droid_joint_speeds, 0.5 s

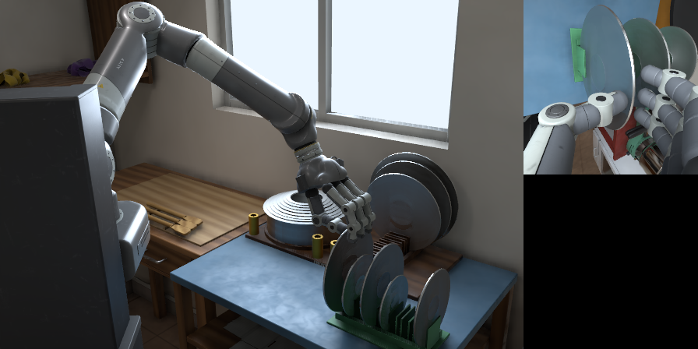R joints 8 54 -70 118 35 38 23, 191 -514 201, -32 -36 -88, -58 -65 48, 14, tips 0 7 164, 30 44 178, 0 44 178, -30 44 178. Torso joints 789. Base. Camera -867 -350 721, 94 1 -34, -1 -100 -4

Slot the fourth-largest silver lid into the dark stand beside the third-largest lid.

[0.01, 0.00, 0.01, 0.00, 0.01, -0.01, 0.00, 0.95, 0.000, 0.000, 0.000, 0.000, -0.009, 0.001, 0.000, -0.009, 0.001, 0.000, -0.009, 0.001, 0.000, 0.000, 0.000, 0.000]
